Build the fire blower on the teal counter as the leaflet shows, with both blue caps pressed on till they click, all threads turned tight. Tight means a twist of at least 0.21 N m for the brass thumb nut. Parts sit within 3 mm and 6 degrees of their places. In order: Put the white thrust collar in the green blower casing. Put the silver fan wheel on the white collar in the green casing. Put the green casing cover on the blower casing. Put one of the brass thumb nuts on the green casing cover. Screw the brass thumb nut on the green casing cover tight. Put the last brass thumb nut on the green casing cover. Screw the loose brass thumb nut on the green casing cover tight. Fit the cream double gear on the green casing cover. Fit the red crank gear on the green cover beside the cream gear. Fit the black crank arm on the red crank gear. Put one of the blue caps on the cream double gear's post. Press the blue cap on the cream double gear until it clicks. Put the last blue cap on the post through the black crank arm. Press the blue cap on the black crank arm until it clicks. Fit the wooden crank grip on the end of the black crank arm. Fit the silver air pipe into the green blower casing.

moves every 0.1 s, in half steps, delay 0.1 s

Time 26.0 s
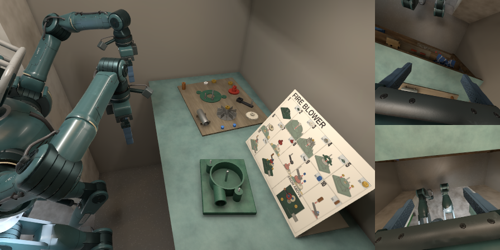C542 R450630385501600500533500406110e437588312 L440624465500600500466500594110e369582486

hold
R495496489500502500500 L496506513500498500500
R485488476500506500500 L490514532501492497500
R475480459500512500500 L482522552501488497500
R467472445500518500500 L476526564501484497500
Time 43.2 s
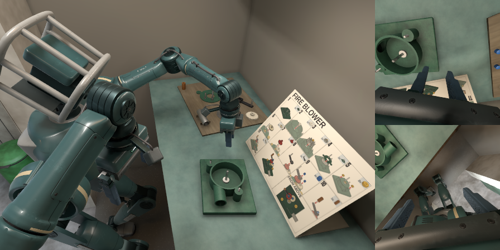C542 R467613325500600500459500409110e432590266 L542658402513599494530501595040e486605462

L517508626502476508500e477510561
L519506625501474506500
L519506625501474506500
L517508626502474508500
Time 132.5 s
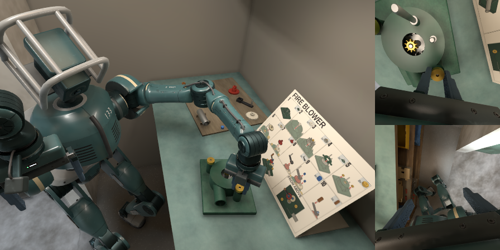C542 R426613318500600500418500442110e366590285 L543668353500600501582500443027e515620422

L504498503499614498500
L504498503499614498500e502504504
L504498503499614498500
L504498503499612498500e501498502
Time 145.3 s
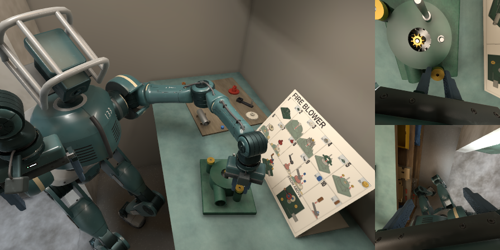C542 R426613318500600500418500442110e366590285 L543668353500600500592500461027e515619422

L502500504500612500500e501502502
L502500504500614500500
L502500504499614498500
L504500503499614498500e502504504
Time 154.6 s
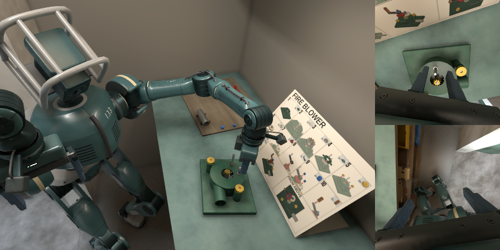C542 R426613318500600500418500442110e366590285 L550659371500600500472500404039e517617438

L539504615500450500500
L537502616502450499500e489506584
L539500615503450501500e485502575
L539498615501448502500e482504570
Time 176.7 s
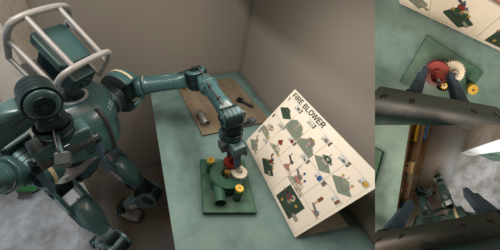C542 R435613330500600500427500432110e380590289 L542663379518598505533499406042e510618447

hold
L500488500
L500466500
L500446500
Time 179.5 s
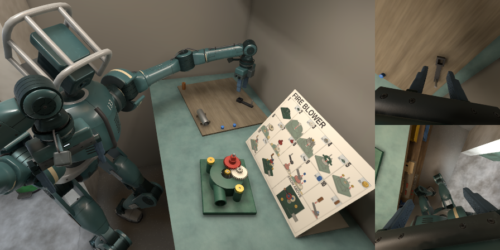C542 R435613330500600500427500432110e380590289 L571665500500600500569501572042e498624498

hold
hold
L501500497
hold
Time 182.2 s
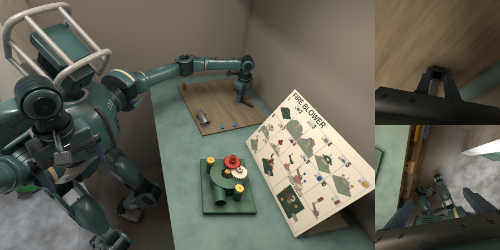C542 R435613330500600500427500432110e380590289 L572683501500600500568500574026e497631500

L484474438500468500500
L477472411498452501500e489486510
L471468391498440501500
L466464380499434503500
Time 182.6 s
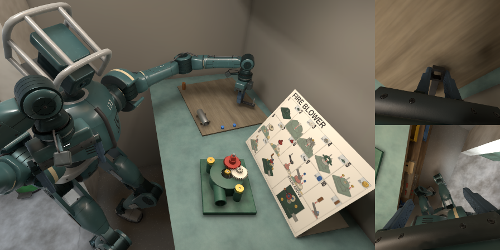C542 R435613330500600500427500432110e380590289 L569677489500600500550500587026e496629502

L466462376499432503500
L468462375499432503500
L467462378500432500500
L468464380500432500500e522478460
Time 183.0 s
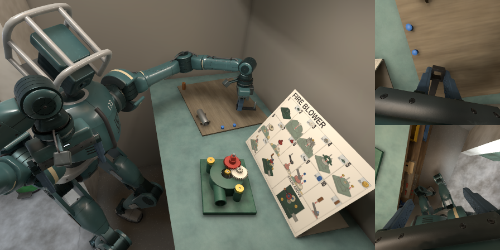C542 R435613330500600500427500432110e381590289 L563669463499600500504500600026e498626498

L467464378498432501500e527474448
L468464377498432501500e526474442
L469464379498432501500e528476432
L468462380500432500500e523474427
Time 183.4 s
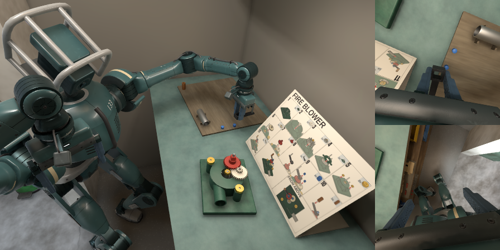C542 R435613330500600500427500432110e380590289 L556662437500600500456500590026e503622488

L468464380500430500500e522472419
L468464377500430500500e516470413
L468464377498432501500e513470406
L468464380498432501500e506472402
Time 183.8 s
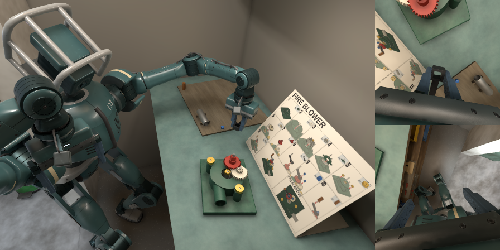C542 R435613330500600500427500432110e380590289 L549654411500600500418500557026e508616471

L468466381500434500500e496472401
L472474393500440500500
L477488411500450500500
L486512446500468500500
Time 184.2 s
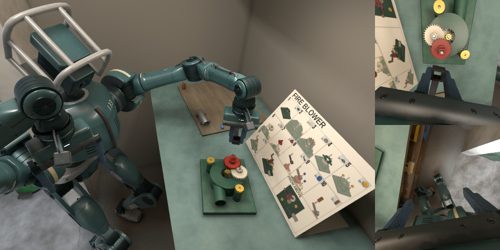C542 R435613329500600500427500432110e380590289 L543647386500600500401500514026e508610450

L495530478
L501526497
hold
hold
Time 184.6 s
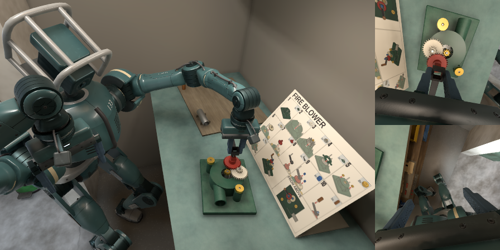C542 R435613330500600500427500432110e380590289 L541651379500600500400500500026e507612444

hold
L501502502501498497500
L502504504503496496500
L502504504504498498500
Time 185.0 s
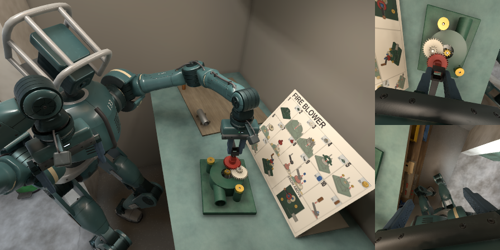C542 R435613330500600500427500432110e380590289 L541651379501600500400501499026e508612444

L501504502
L500508500
L498510501
L500512500
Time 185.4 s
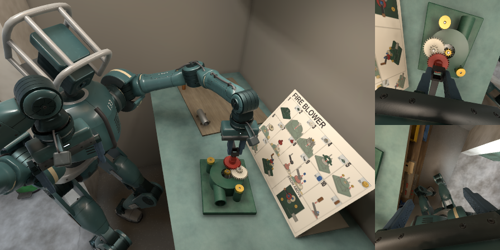C542 R435613329500600500427500432110e380590289 L541652379501600501400501499026e508612444

L500512500
L500518500
L500522500
L500520500
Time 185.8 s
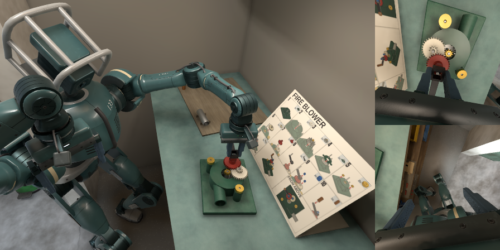C542 R435613329500600500427500432110e380590289 L541656379501600501400501498026e508613445

L500516500
L500512500
L500510500
L500506500
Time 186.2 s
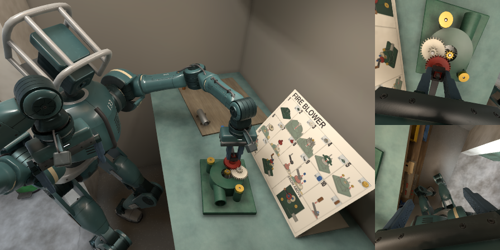C542 R435613330500600500427500432110e380590289 L541659379501600501400501499026e509615446

L500504500
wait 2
L500504500500500500510
L500504500500500500507
hold
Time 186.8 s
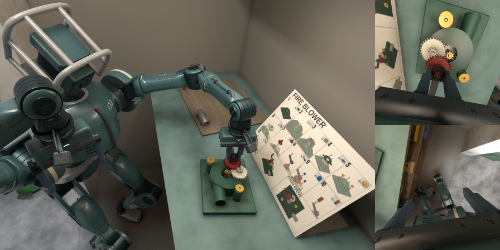C542 R435613330500600500427500432110e380590289 L541659379501600501400501499027e509616446

hold
L500486500
L500466500
L500448500e491470491
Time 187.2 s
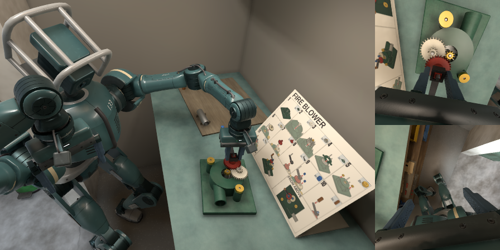C542 R435613330500600500427500432110e380590289 L541659379501600501400501499033e509616446

L500440500
L507444510500498500500
L519456528
L538480552500496500500
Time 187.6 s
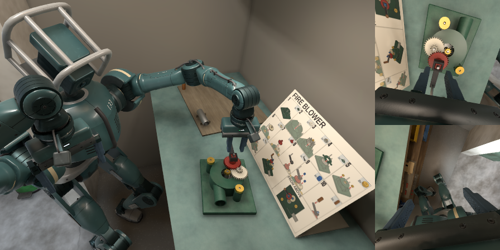C542 R435613329500600500427500432110e380590289 L542648380501600501400501498033e507610444

L556514575500494500500
L563540589500494500500
L562548599500494500500e509520565
L551546604498494501500
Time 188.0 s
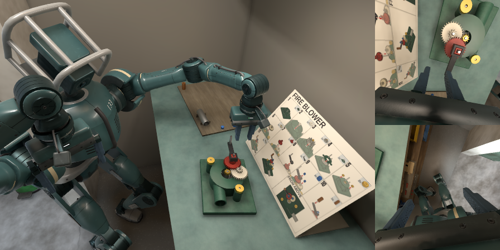C542 R435613329500600500427500432110e380590289 L552649395501600501400501494033e508612453

L539546608498494501500
L523548612500494500500
L511546613500494500500
L498542615500492500500
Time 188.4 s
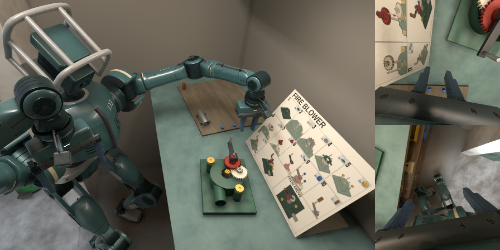C542 R435613330500600500427500432110e380590289 L561659418501600500400501490033e508617470

L489542615500494500500e466522601
L485540607500494500500e466518587
L485540593
L489540566498496501500
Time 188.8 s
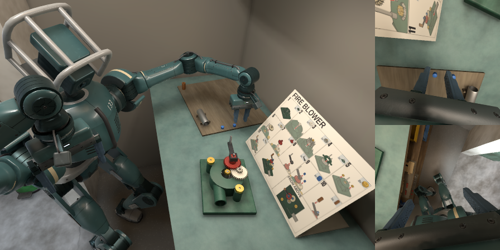C542 R435613330500600500427500432110e380590289 L559668442501600500401501486033e502622490

L496540536
L499530512
L499516503
hold
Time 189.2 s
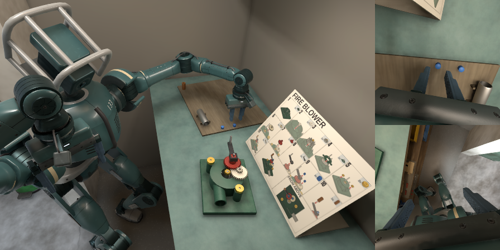C542 R435613330500600500427500432110e380590289 L557676451500600499401500484033e498626498

hold
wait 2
L501498497
hold
hold
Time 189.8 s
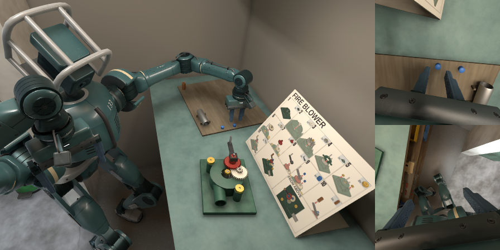C542 R435613330500600500427500432110e380590289 L557676451500600499401500484033e498627498

hold
L501518497503500501497
L501534497
L501540497
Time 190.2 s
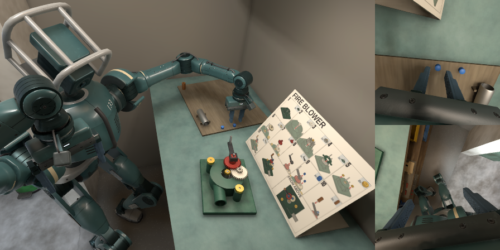C542 R435613330500600500427500432110e380590289 L557679450500600500401500484033e499627497

L499534498
L499522498
hold
hold
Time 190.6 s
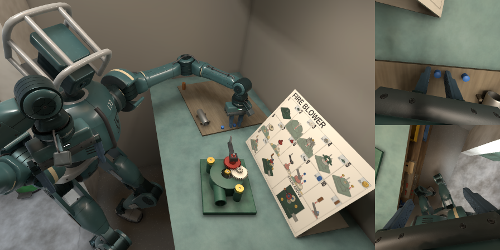C542 R435613330500600500427500432110e380590289 L557685450500600501401500484030e499629497

hold
hold
hold
L500500500500500500470
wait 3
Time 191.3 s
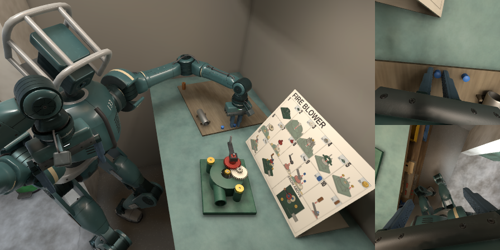C542 R435613330500600500427500432110e380590289 L557684450500600501401500484016e499629497

hold
hold
L500490500
L500474500
L499456498
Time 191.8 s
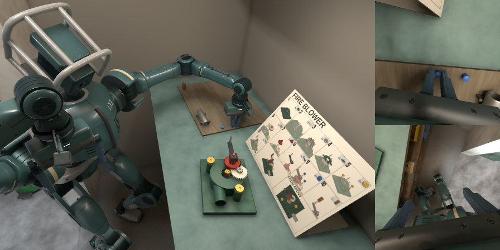C542 R435613330500600500427500432110e380590289 L557684450500600501401500484014e499629497

L495442494500502500500
L479438477500508500500e498472496
L454444449500514500500
L433454426501520502500
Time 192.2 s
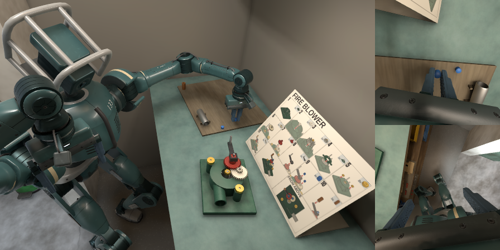C542 R435613330500600500427500432110e380590289 L556673448500600500401500486014e499625497

L423462416501522502500
L419468411500524500500
L419468411500524500500
L424472418501522502500e514472461
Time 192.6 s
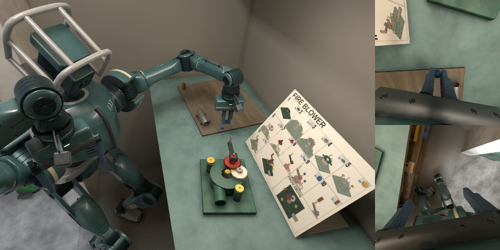C542 R435613330500600500427500432110e380590289 L540664431500600501400500502014e501621493

L434474428501520502500e513472460
L448480443500516500500
L463486458498512501500
L476492474
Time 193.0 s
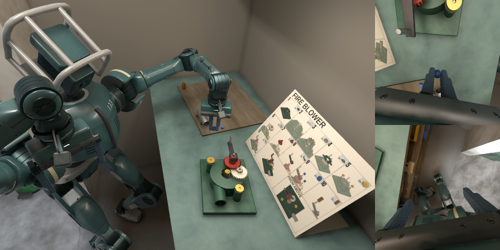C542 R435613329500600500427500432110e380590289 L526659415501600501401500517014e504617485

L490496489500502500500
hold
hold
hold
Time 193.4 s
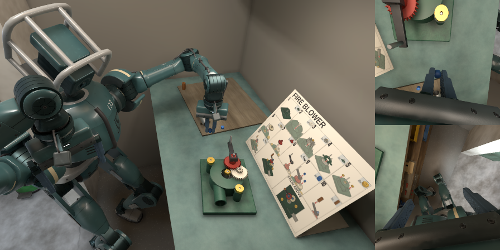C542 R435613330500600500427500432110e380590289 L523657412500600501402500519014e504616483

hold
hold
L501502502
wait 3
B501499502
B502495507
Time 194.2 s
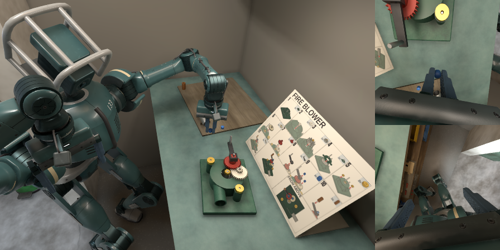C542 R435613330500600500427500432110e380590289 L524658412500600501402500519014e504616483

B504490514
B506484522
B509479529
B511475536
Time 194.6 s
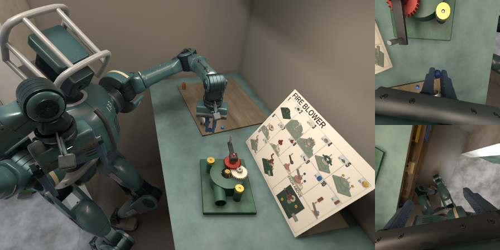C542 R437613328500600500429500430110e385590284 L523658413500600501401500516014e501616483

B513472542
B515469546
B516466550
B516465552
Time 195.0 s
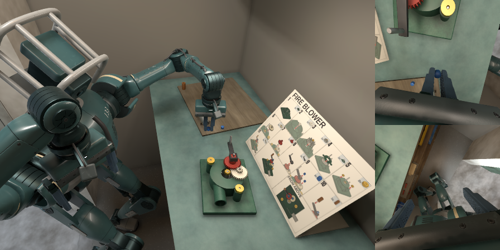C542 R447613320500600500439500421110e400590271 L522658415500600501400500504014e491616482

B517464553
B517464553
B517464553
B516465551
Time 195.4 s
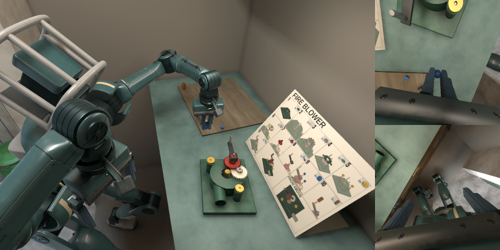C542 R461613312500600500452500412110e421590256 L519658417500600501401500488014e479616479

B515468548
B513471543
B511474537
B509478531
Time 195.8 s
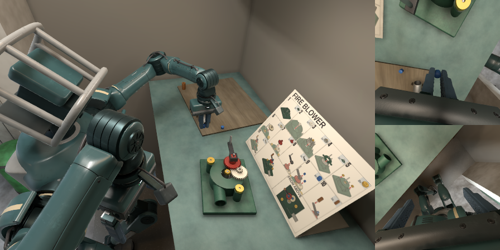C542 R474613306500600500465500406110e443590245 L517658419500600501403500474014e468616474

B508483525
B505488518
B503494510
hold
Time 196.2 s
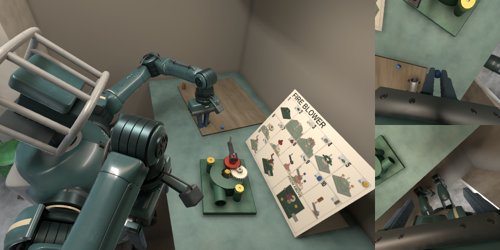C542 R482613304500600500472500404110e455590241 L516658420500600501406500466014e463616471

hold
hold
hold
hold
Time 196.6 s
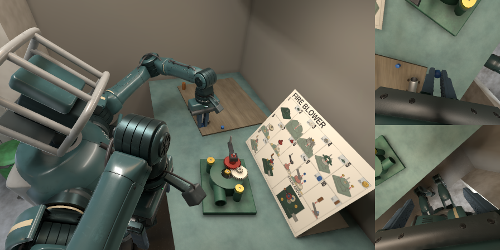C542 R482613304500600500473500404110e456590241 L516658420500600501406500466014e462616471

hold
L514494479500504500500
L528488454500510500500
L542482429500516500500
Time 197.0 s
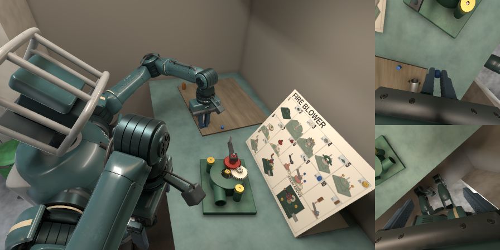C542 R482613304500600500473500404110e456590241 L517657418500600501405500468014e464616470

L554476412500518500500
L563472400500520500500
L568470391500522500500e565476390
L569470388499524498500e556476381
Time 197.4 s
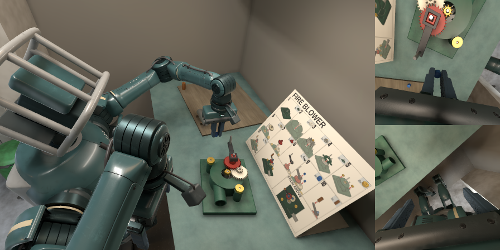C542 R482613304500600500473500404110e456590241 L528652401499600501402499479014e477612454

L570472390499524498500e547482373
L563484400499522498500
L555500414499518498500
L535528446499512498500
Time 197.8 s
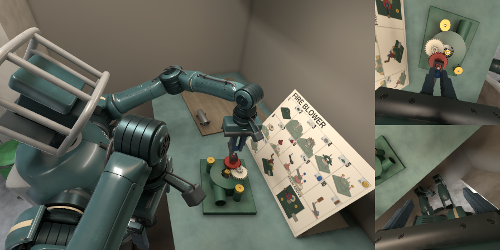C542 R482613304500600500473500404110e456590241 L543647377499600501400499497014e488608427

L515548477
L504554495
L504544498
L502526499
